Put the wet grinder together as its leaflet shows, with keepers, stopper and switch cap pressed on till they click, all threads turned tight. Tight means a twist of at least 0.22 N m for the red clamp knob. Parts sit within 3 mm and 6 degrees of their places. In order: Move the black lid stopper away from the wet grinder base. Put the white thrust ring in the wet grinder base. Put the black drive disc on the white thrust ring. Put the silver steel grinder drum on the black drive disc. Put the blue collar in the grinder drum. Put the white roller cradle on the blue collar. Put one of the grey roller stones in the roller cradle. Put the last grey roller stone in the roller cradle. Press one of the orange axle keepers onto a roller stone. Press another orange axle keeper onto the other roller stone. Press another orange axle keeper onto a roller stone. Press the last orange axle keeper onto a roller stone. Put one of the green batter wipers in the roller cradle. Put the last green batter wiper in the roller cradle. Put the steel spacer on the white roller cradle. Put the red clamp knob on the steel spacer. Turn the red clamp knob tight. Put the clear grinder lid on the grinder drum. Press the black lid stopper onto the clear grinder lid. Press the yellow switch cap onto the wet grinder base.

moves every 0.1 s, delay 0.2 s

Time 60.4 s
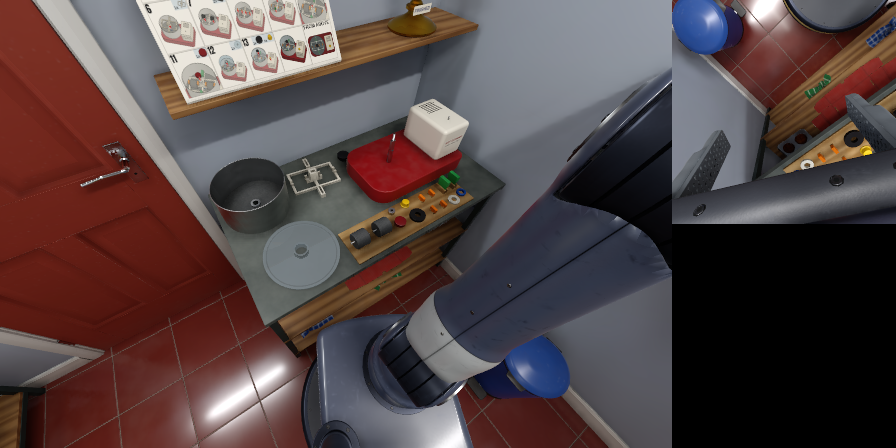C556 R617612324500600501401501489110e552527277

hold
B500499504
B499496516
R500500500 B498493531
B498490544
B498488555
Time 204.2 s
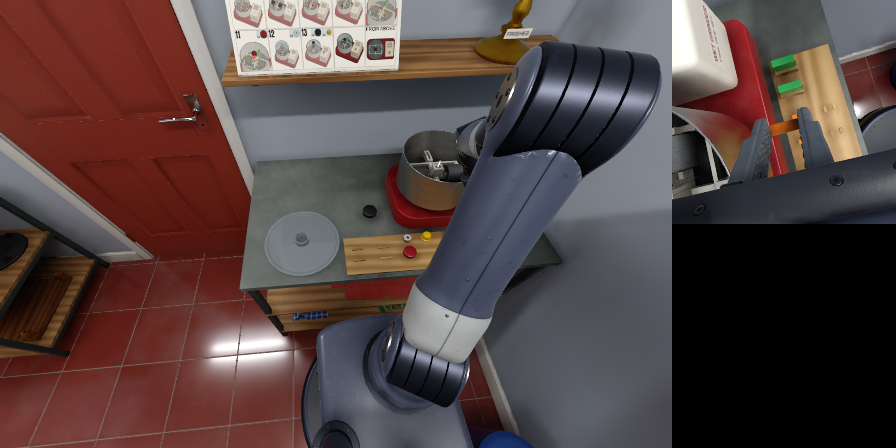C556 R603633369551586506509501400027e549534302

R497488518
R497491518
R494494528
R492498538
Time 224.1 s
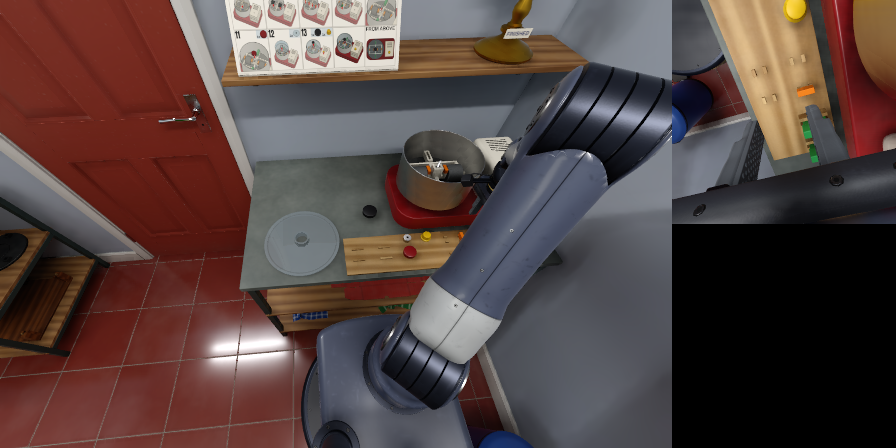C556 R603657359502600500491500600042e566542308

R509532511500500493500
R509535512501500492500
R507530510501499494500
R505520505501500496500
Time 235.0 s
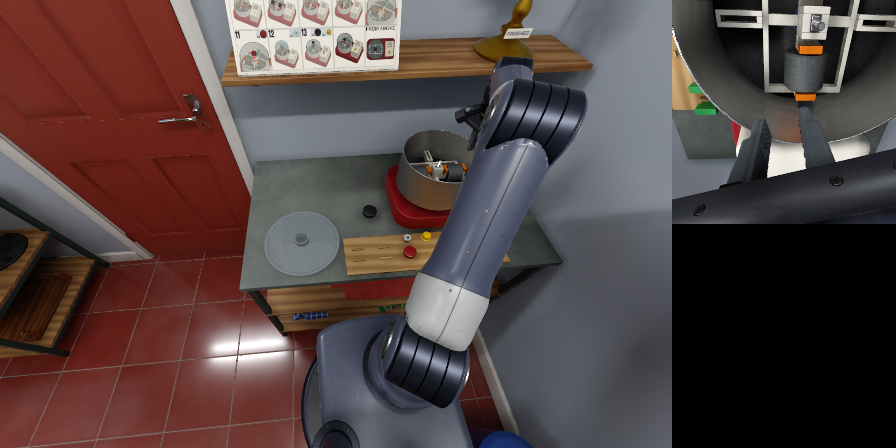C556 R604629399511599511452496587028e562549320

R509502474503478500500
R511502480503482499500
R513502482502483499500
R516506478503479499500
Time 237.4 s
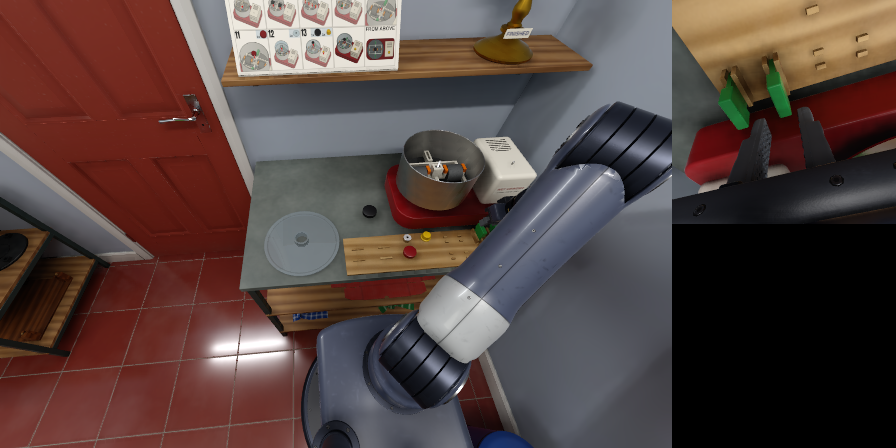C556 R622670367496594534400499491028e582553309

R500515500
R500520500500501500500
R500520500
R499515500
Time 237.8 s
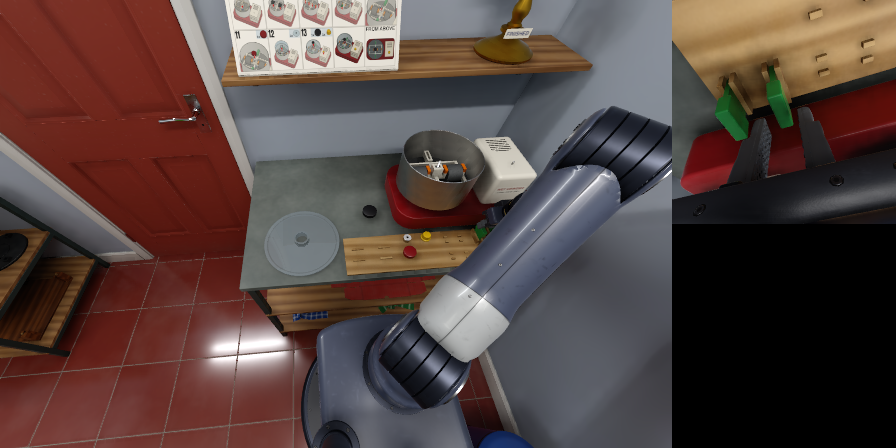C556 R621678367496594534400499492028e585556311

R499508499
hold
hold
R500499500500500500472
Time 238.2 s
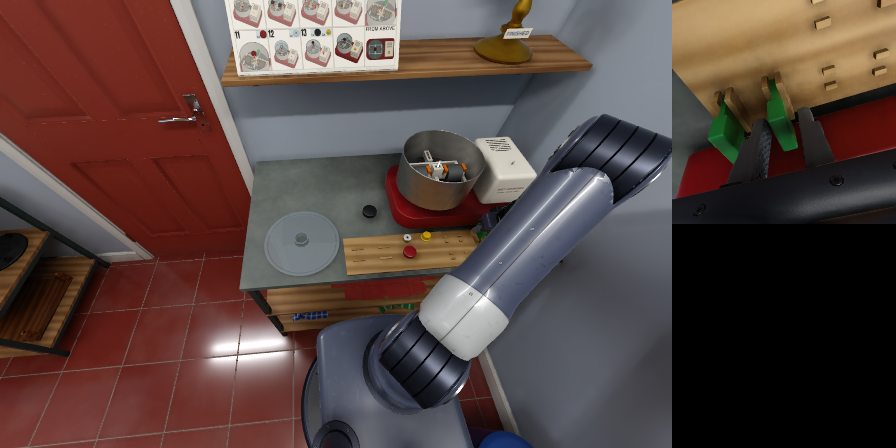C556 R621681367497594534400499492028e586559313

hold
hold
hold
hold
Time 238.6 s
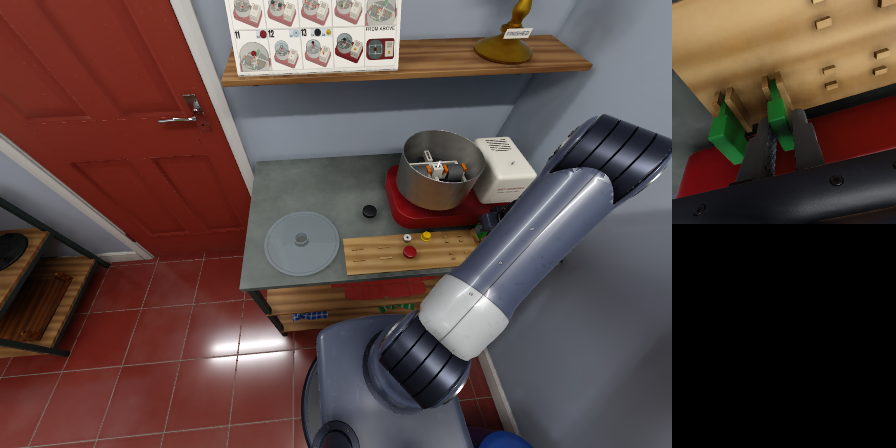C556 R622681367497594534400499492014e586559313

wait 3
R499500500
hold
hold
R499494500
R499486500
R499478500
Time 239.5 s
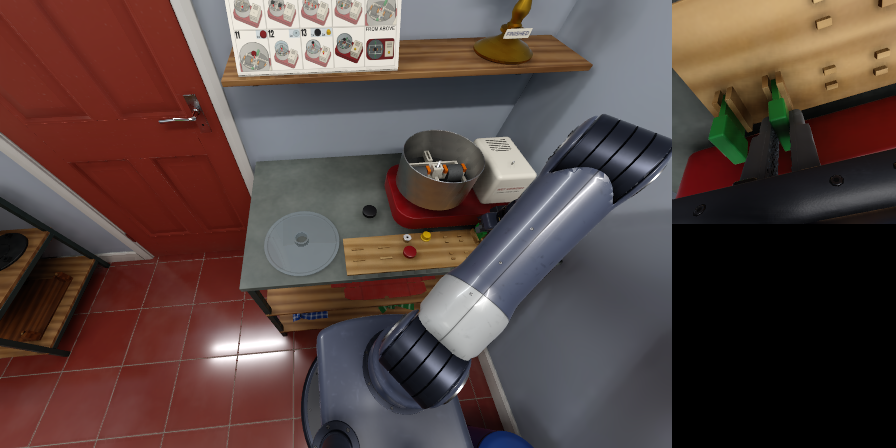C556 R621679367497594534400499492013e586558312

R499473500
R500470500
R500468500
R498465500
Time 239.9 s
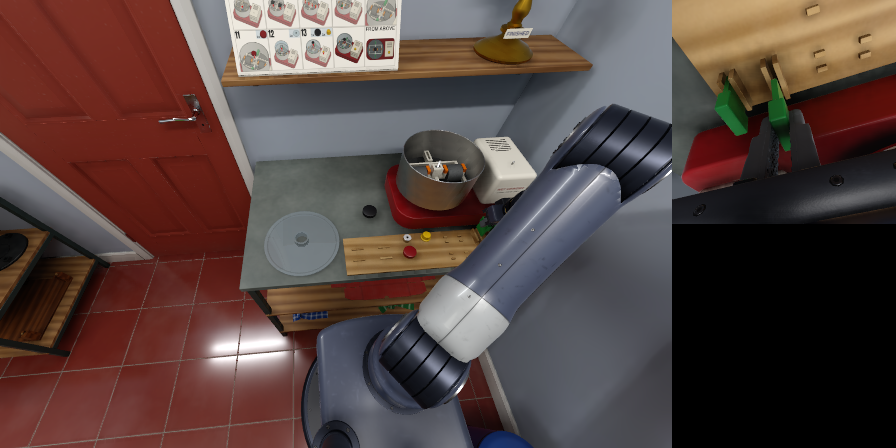C556 R621667368497594534400499492013e582552309

R496464500
R495461501
R494459501
R492462501
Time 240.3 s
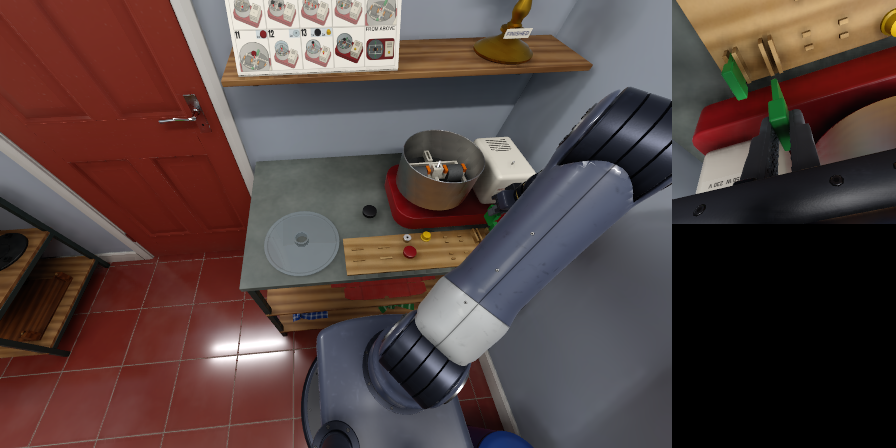C556 R620653368497594534400499492013e575544303

R492467501
R493473502
R493479503
R489475508
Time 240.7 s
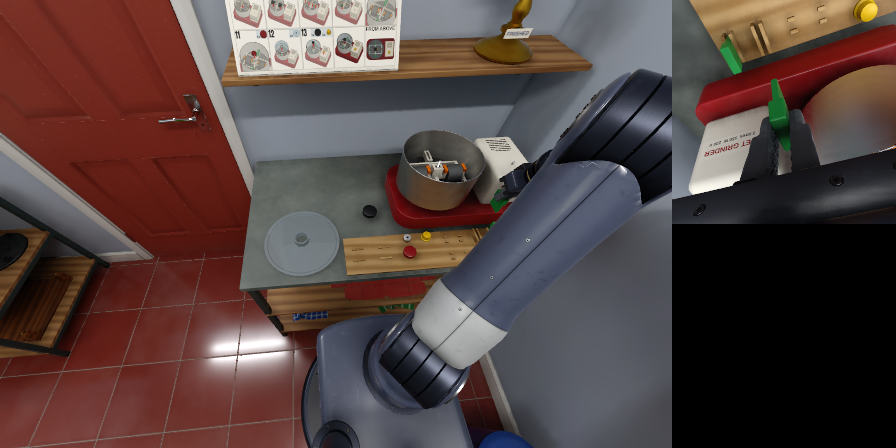C556 R617637369497594534400499492013e569539298

R485467514
R482468522
R482473529
R485483527
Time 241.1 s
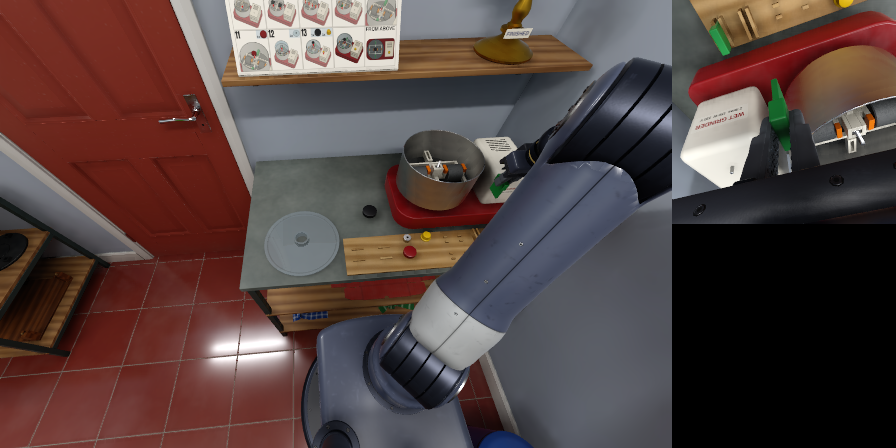C556 R611626375497594534400499492013e563536297

R489490522
R491494521
R489495524
R484498534
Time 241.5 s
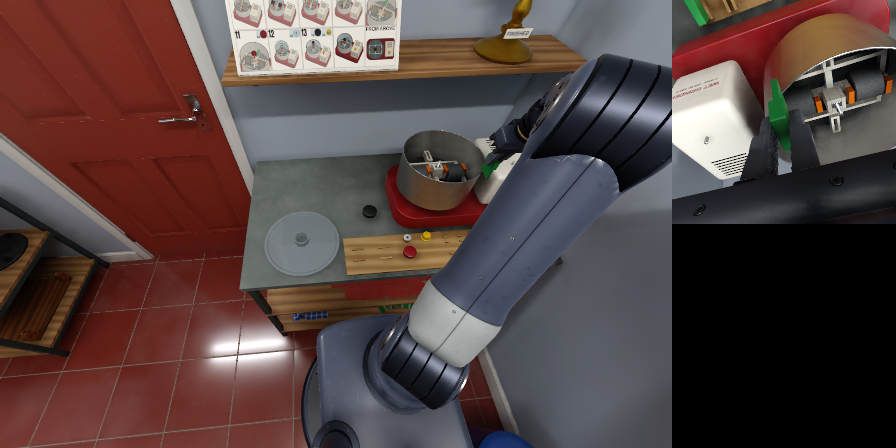C556 R605620386496594534400499492013e562537301

R480501543
R478507546
R479510544501499499500
R483509535
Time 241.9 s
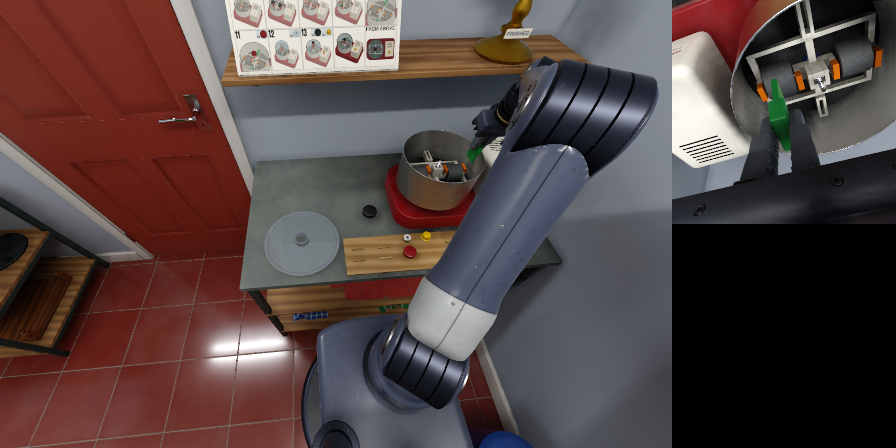C556 R597621403496594533400499492013e561543312

R487509526501500500500
R488510524
R486513526
R484518529
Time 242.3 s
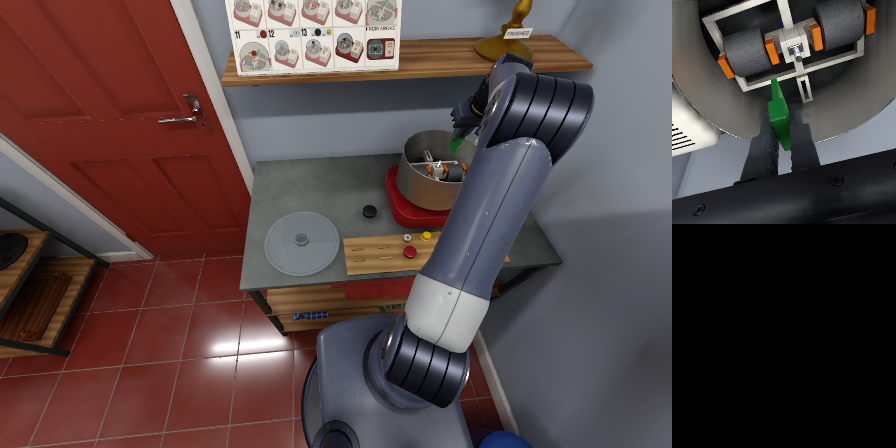C556 R591626417496594534400499491013e560551322

R485522529
R488526523
R492527515
R496521507
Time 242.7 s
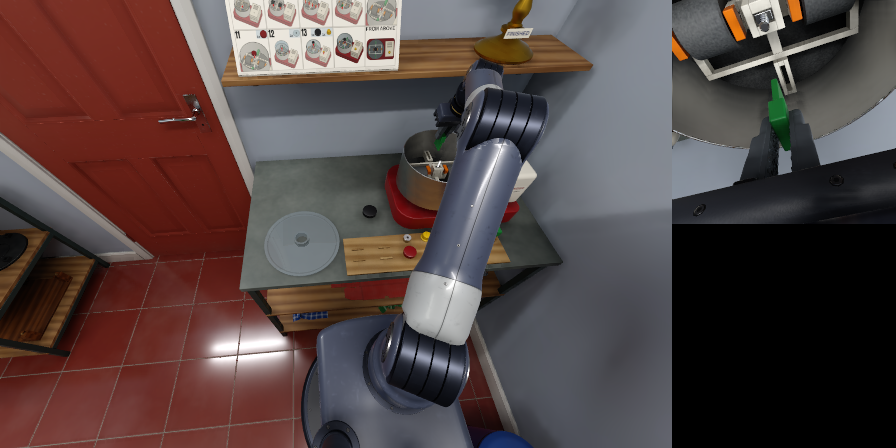C556 R584636429496594534400499491013e559561332

R498515501
R500507499
R500501499
hold
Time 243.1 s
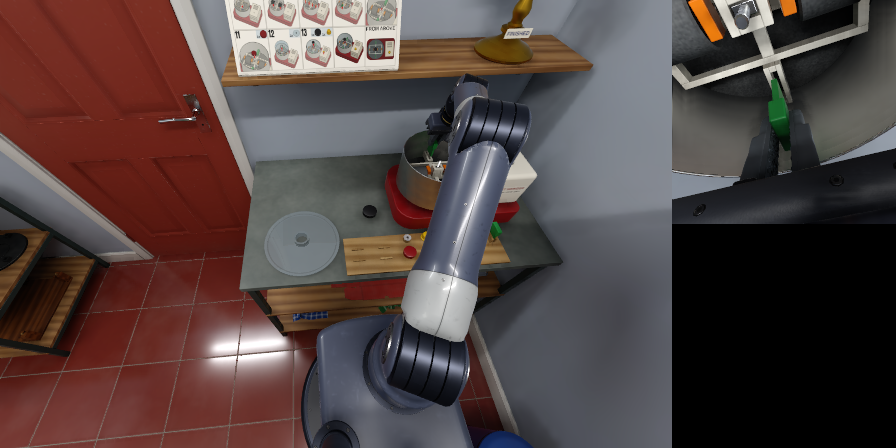C556 R583643432496594534400499491013e559565335

hold
hold
hold
R500499498
R501499498
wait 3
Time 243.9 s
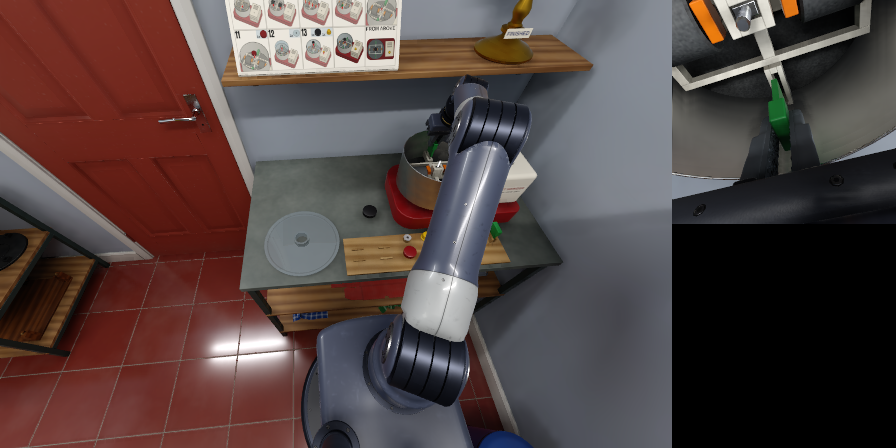C556 R584643431496594534400499491013e559565335

hold
R499499499501500500500
R499501500502500501500
R499503499
R500505499
R500504499
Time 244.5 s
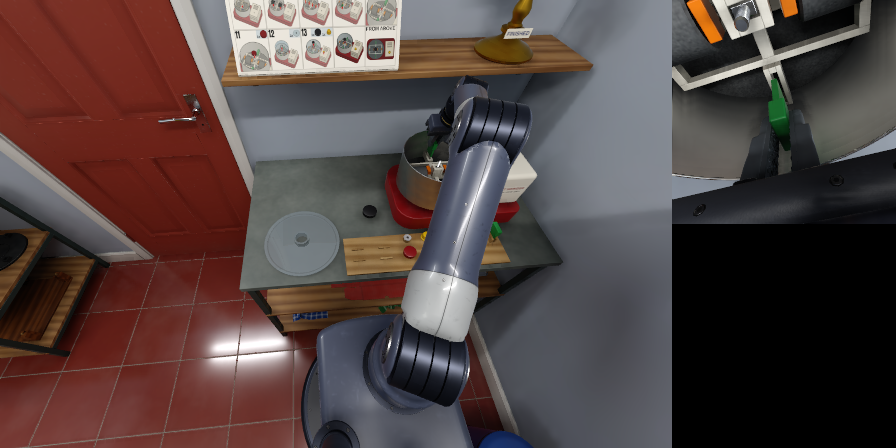C556 R583644432496593536400499491013e559564335

R500504499
R500504499
R500505499
R500504499
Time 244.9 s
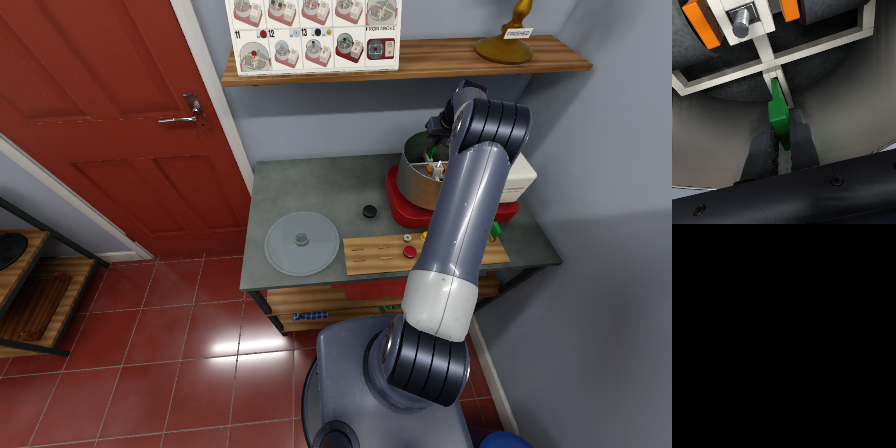C556 R583646431496593535400498491013e560565335

R499504499
R499504499
R500504499
R500504500
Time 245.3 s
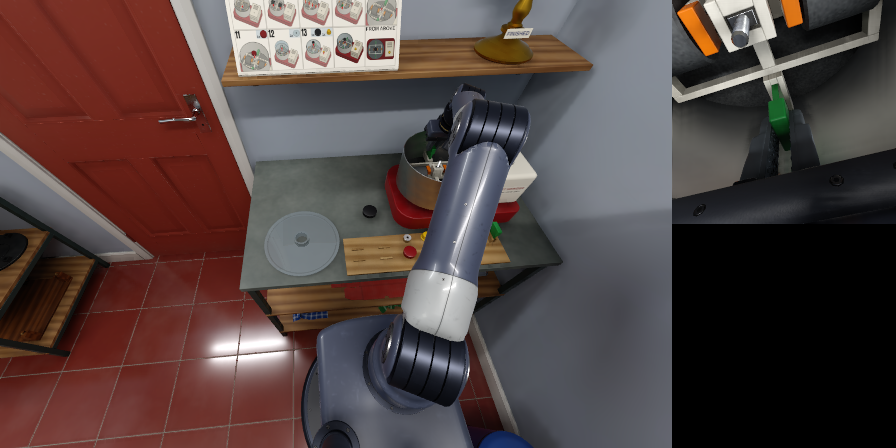C556 R583648431496593536400499491013e560566335

R500505499
R500505499
R500505499
R500504499
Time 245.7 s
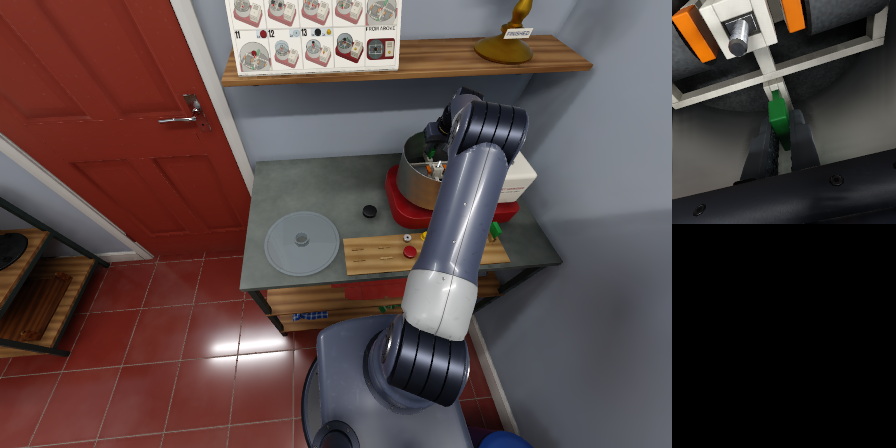C556 R583651431496593536400499491013e560567336

R499504499
R499504499
R500503499
hold
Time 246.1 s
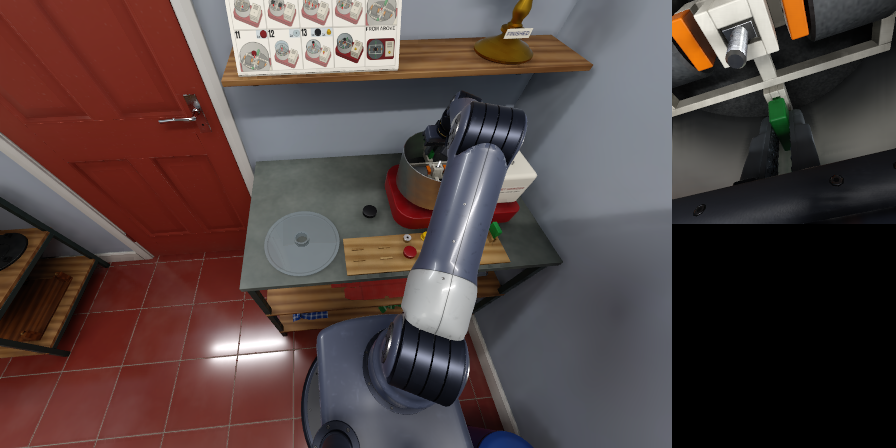C556 R583653431496593536400499491013e560567336

hold
R500499499
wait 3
R500499499500500500510
hold
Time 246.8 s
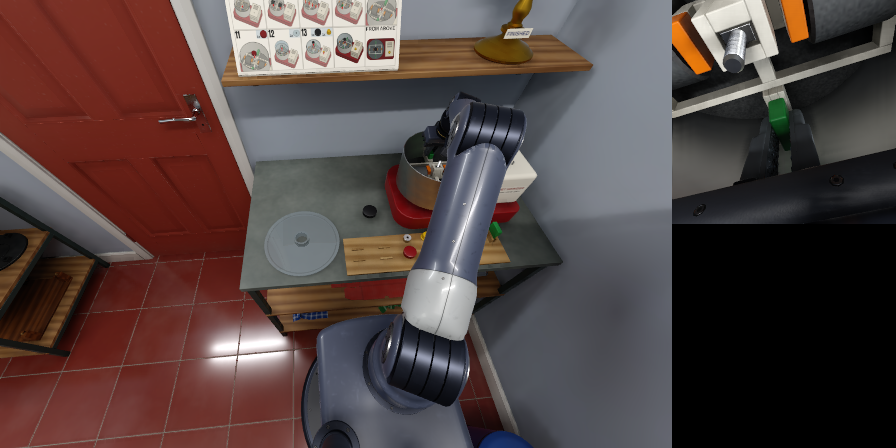C556 R583653431496593536400499491013e560567336

hold
hold
R500497499
R500492499
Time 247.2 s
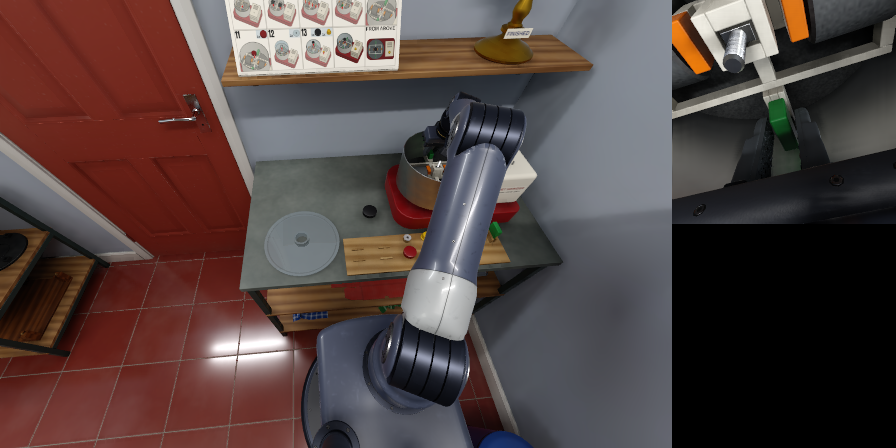C556 R583653431496593535400499491023e560568337

R501485499
R502476496
R506472491499500500505
R511472484497500499500
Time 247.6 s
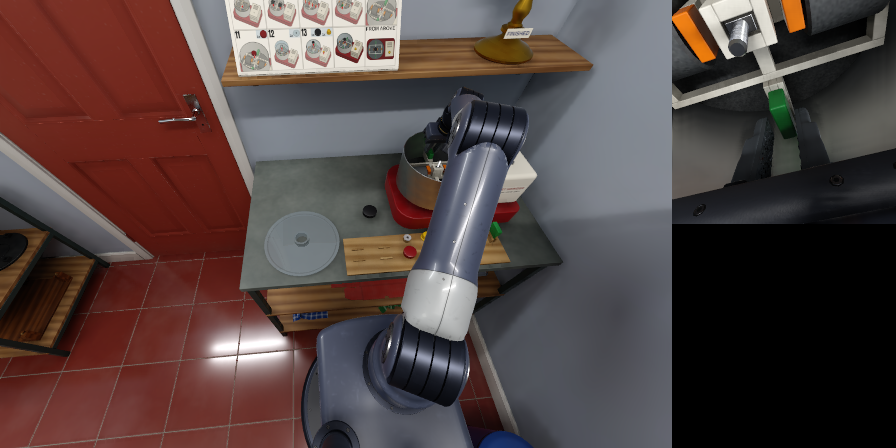C556 R584647431496593536400499491023e560565335

R514477480497500499500
R512484481498500500500
R513488481497500500500
R517488475496500500500
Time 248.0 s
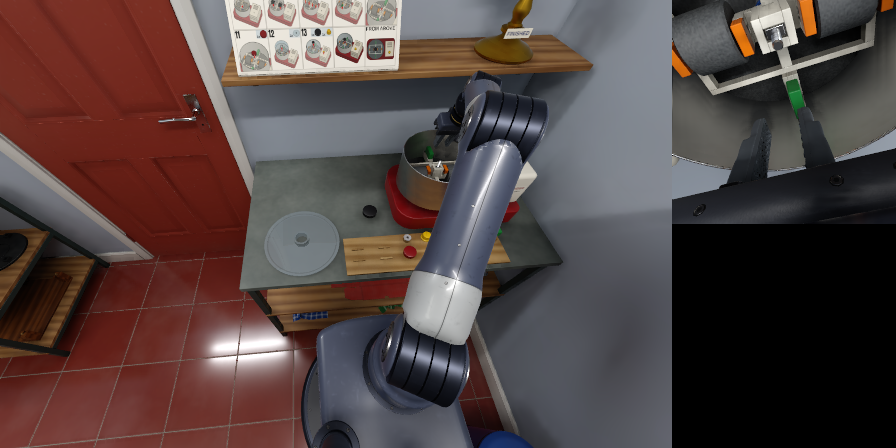C556 R589637423496595532400499491028e561559330

R523485468496500500500
R527486463495500500500
R527488463495500499500
R522491469496500499500
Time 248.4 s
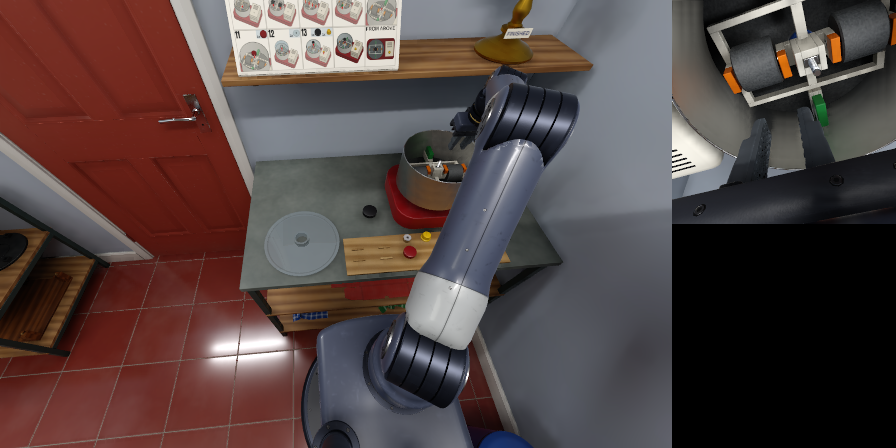C556 R598632411496596526400499491028e564553323

R517494477497500500500
R515496480497500500500
R518499477496500499500
R524505468495500499500
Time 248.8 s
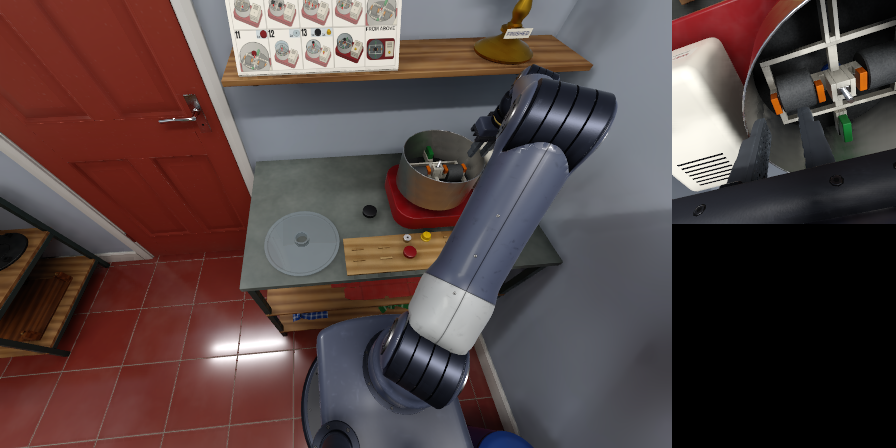C556 R608629398497598521400499491028e567550317

R529513463494500500500
R529522463494500500500
R526528468494500499500
R520527477495500499500
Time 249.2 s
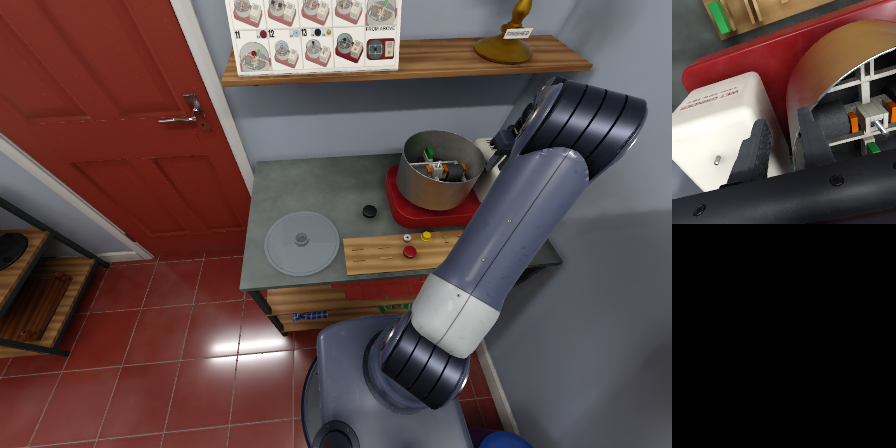C556 R619635385498599513400499492028e572550314

R514524483496501499500
R511522486497500499500
R511524487497500499500
R514533483496500500500
